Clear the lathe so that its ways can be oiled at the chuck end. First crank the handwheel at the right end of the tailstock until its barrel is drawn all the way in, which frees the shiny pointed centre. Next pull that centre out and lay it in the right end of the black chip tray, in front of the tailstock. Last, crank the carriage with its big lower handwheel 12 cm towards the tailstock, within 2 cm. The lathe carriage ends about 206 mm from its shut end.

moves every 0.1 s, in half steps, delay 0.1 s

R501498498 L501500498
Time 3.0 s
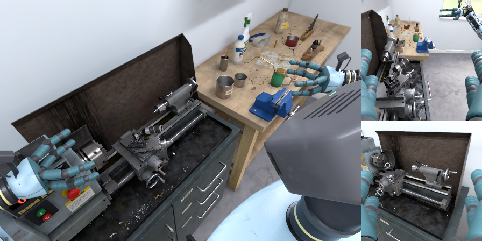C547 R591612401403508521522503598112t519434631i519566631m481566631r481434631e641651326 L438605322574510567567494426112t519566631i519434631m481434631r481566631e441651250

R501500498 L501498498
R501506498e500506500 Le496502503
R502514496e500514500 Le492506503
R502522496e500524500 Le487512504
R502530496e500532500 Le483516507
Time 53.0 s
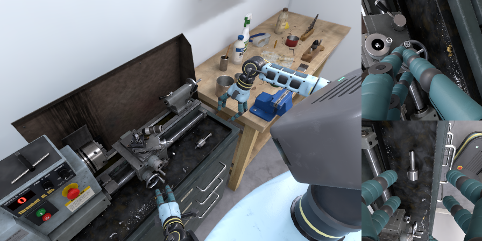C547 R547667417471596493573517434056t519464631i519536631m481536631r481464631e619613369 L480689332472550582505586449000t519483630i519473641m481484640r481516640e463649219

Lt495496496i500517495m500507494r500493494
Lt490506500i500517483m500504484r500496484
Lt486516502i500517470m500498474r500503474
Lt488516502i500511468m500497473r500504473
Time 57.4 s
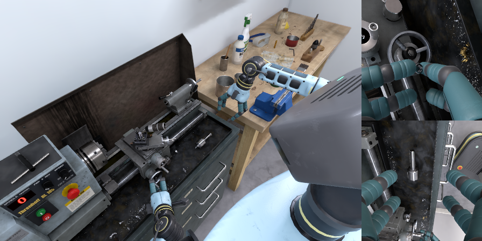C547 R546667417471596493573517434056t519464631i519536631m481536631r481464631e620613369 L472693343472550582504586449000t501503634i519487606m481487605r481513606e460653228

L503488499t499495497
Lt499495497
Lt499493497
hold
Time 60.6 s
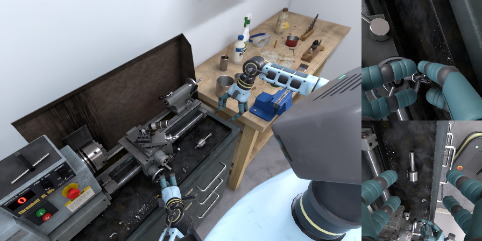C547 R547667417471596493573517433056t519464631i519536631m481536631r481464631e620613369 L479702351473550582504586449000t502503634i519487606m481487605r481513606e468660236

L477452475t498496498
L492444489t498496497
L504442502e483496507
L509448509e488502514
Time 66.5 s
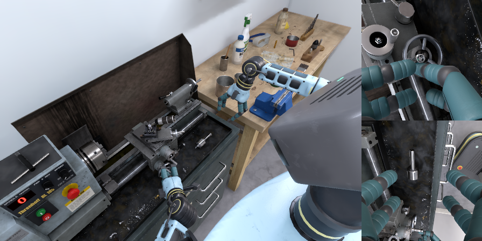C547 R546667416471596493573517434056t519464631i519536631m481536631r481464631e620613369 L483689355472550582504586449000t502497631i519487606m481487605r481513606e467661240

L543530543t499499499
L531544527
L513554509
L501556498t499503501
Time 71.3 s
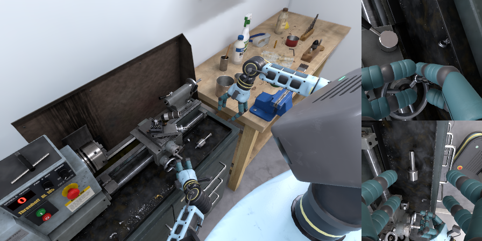C547 R547667417471596493573517434056t519464631i519536631m481536631r481464631e620613369 L495701368472550582504586449000t501500632i519487606m481487605r481513606e478665253

L479510476t500499500
L465508459t500497499
L454500449
L454482449t499497498
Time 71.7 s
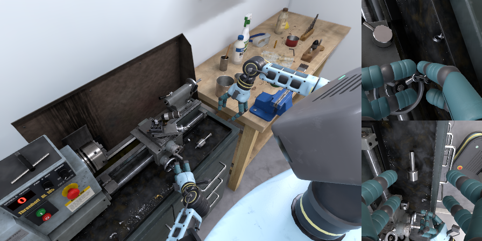C547 R547667417471596493573517434056t519464631i519536631m481536631r481464631e620613369 L492703365473550582504586449000t502502634i519487606m481487605r481513606e476665251

L460466455
L476452472t498495497
L492444489
L503442504t498496498
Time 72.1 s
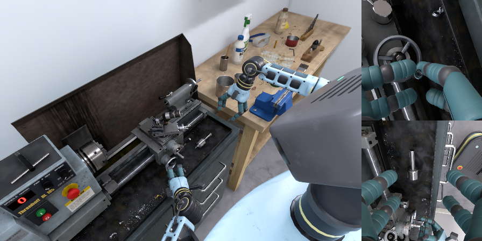C547 R546667416471596493573517434056t519464631i519536631m481536631r481464631e620613369 L487698359473550582504586449000t502501633i519487606m481487605r481513606e471663244

L509448509t499495498e495502518
L508464506
Lt499493497
hold
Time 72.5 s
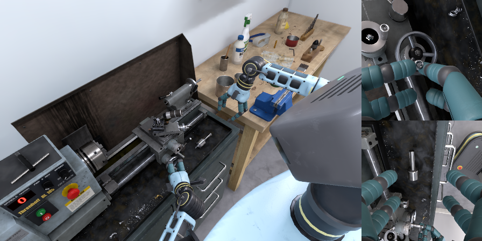C547 R547667417471596493573517434056t519464631i519536631m481536631r481464631e620613369 L488691360472550582504586449000t501503633i519487606m481487605r481513606e470663246

hold
L501498498t499493497
L501498498
hold
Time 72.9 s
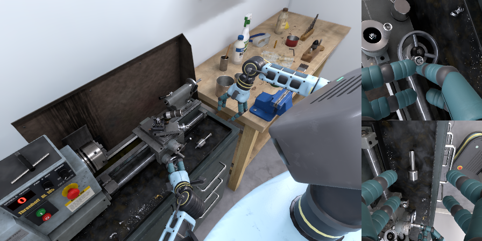C547 R547667417471596493573517434056t519464631i519536631m481536631r481464631e620613369 L488691360473550582504586449000t501500633i519487606m481487605r481513606e470663246

hold
Lt500496497
hold
L498500495t500497498
Lt499498498
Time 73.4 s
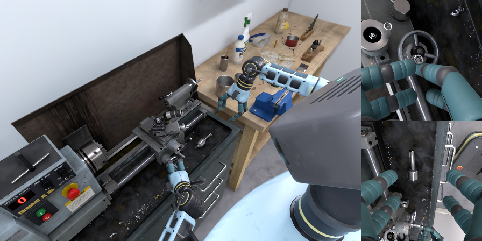C547 R547667417471596493573517434056t519464631i519536631m481536631r481464631e620613369 L488690360472550582504586449000t501497631i519487606m481487605r481513606e470663246

L503496499t499498498
L510492507
L524488524t499500500
L537488537t499500500
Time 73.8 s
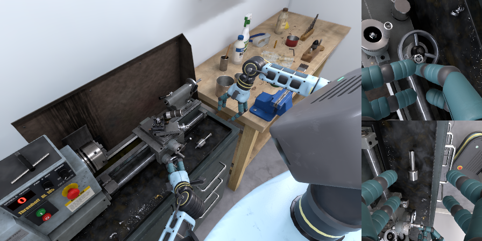C547 R547667417471596493573517434056t519464631i519536631m481536631r481464631e620613369 L488690360472550582504586449000t502497631i519487606m481487605r481513606e470663246

L548494547
L550506551t499500500
L545522544
L533534533
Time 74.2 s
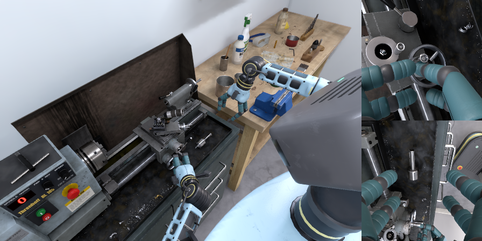C547 R546667417471596493573517434056t519464631i519536631m481536631r481464631e620613369 L493689367472550582504586449000t501497631i519487606m481487605r481513606e476665253

L520546517t499501500
L507552504t499503501
L498550495t499505502
L493544492
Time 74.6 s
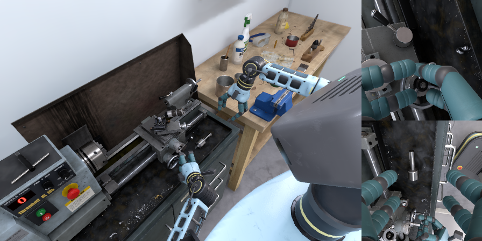C547 R547667417471596493573517434056t519464631i519536631m481536631r481464631e620613369 L498695371472550582504586449000t501495630i519487606m481487605r481513606e480666257

L497530494t499506502e495498502
L498518499t499507502
L503506506
L505502507t499508502
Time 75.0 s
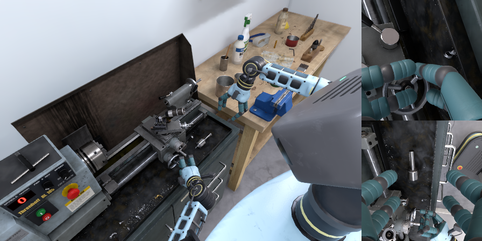C547 R547667417471596493573517434056t519464631i519536631m481536631r481464631e620613369 L498700371473550582504586449000t501496631i519487606m481487605r481513606e480666257

L503502504t499506502
L497504494t499502501
L484508478t500498499
L474508468t500496499
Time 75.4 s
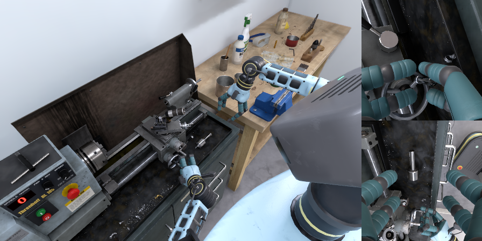C547 R547667417471596493573517434056t519464631i519536631m481536631r481464631e620613369 L498701372472550582504586449001t501504634i519487606m481487605r481513606e480666258

L475506471t500497499
Lt499497499
hold
L493496492t498496498
